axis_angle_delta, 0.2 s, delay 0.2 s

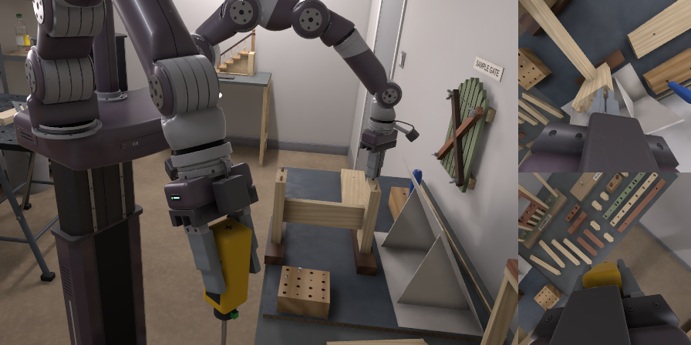R 587 -319 1248, 39 -6 -92, -15 -99 0, 46. L 483 445 1095, 1 0 -100, 28 96 0, 6. Base. Camera 848 -664 1572, -51 76 -41, 81 58 6

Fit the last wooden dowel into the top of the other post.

right position: 0.0 0.1 0.1; gripper: 3.6
left position: -0.1 0.0 0.0; rotation: -0.91 0.41 0.01 0.6; gripper: 1.6
base: 0.0 0.0 0.0
